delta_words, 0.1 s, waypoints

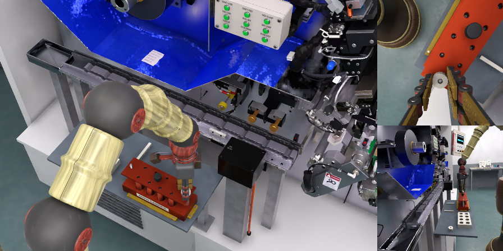R -38 1312 819, -1 100 -1, -6 1 100, 27. Base. Camera 1428, -2 78 63, 100 2 0

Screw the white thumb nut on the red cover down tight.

R right 1 away 1 cw 55 tipright 1 close 26 B500501500
